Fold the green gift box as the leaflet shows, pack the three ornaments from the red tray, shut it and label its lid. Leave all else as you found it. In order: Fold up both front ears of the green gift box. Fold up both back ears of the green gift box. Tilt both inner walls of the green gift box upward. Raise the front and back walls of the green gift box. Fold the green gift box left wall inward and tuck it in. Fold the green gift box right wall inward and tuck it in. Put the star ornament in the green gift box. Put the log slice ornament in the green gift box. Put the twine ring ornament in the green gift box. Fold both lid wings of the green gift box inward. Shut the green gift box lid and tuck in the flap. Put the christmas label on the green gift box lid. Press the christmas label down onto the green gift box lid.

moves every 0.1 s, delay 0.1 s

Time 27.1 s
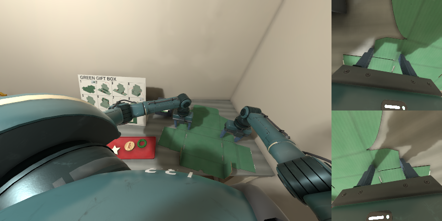C545 R593643340495600502595505470071e578567270 L525644361505600499595495470071e452582335 E536545

hold
hold
R493500502 L505499498
R494498502 L504498499
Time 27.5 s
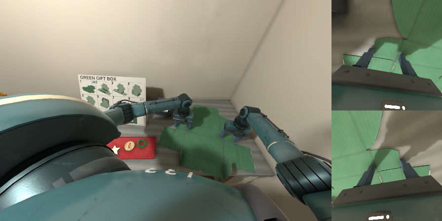C545 R593643340496600501595504470071e577567270 L525644361504600499595496470071e453582335 E536545

R494493502 L505494498
R494489502 L506489498
R492486502 L508485498
R489485503 L509484497e502494505
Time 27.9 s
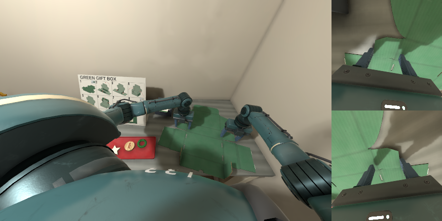C545 R593640340495600501595505470071e580568269 L525641361504600499595495470071e453581335 E536545

R486485504 L513484495
R482485505 L517484494
R476485507501499504500e501496500 L523484492499501496500
R472487508502499507476 L527486490498501493476
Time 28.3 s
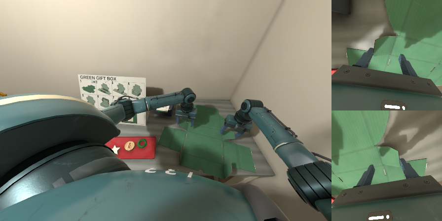C545 R590632342496600501595504469072e583567267 L529634360504600499596496471072e455579338 E536545

R471492508504499513500 L528491490496500487500
R473499508505499518466 L526499491494500482466
R478510506505499521500 L521510493492501480500
R484518505505500521475 L515518495492501481476
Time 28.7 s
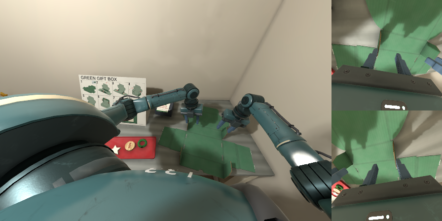C545 R580626346480598507593521471046e584566268 L539627358521598495593479471045e458579338 E536545

R486524504505500519500 L514525496493500482500
R483521506505500518500 L517523496495499483500
R484516505504500512500 L514516495497499487500
R489517503503500507500 L509517497498500492500
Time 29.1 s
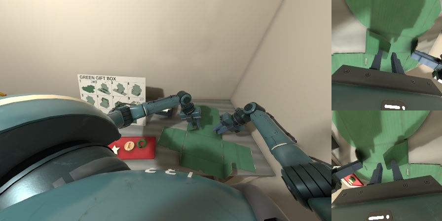C545 R573634347456589514584546473026e580569268 L545635355544589486585454473026e453585333 E536545

R495511501 L505512499
R499503500 L502503500
R503491499499500498500 L498491500501500502500
R505482499498500496500 L496482501502500504500
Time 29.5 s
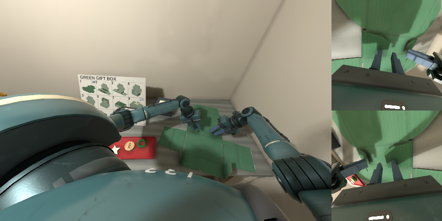C545 R571637347453587515583550474026e575567271 L547638354547587485583450474026e453588330 E536545

R508477497498500494500 L493476502502500506500
R514472495497500490500 L486472504503500510500
R522472489496500487524 L477472504504500513524
R526478481496500488500 L469478499504500512500
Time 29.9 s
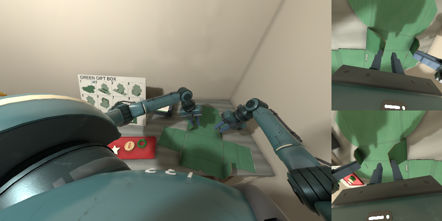C545 R576626346463592512588538473026e583569266 L542628355537592489588462472026e452583334 E536545

R528485472497500489500e532504476 L461485493503500511500
R528492466497500491500 L457493487502500510500e469489502
R530499462497500492527 L454500485502500509521
R530508464497500493500 L454508487502500508500
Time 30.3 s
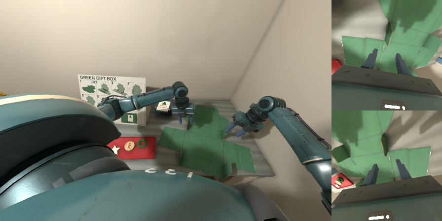C545 R588621333479597507593523471054e595571256 L525622352522597494593477471054e443578336 E536545

R531515466498499493500 L455515489502500507500
R531519468498499493500 L456519491502500507500
R529520471498500494500 L460520493501500507500
R525517476498500495500 L467518494501500506500
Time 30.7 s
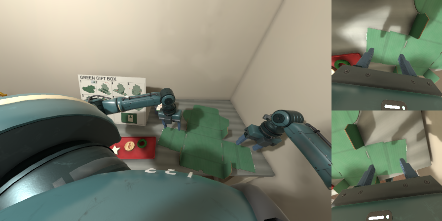C545 R603628317490599504595511470070e605575240 L504629347510599497595489470070e425574332 E536545

R517512484498500496500 L477512496501500504500
R508506493 L488506498
R502502498
hold
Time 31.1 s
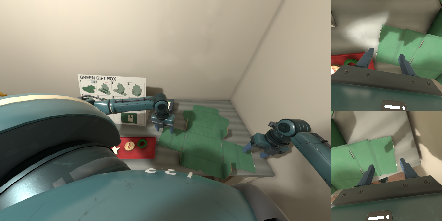C545 R607631312493600502595507470070e607576236 L497633346507600498595493470070e421573331 E536545

hold
hold
R500510500 L500510501
R500520500 L500520501
R499522500 L500522500
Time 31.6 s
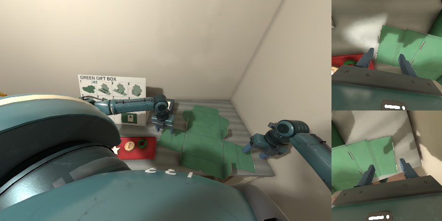C545 R607634312493600502595507470070e606577236 L497635346507600498595493470070e421573331 E536545

R500517501 L501518500
R499515501 L502515499
R497513501 L502512499
R495507501 L504507499
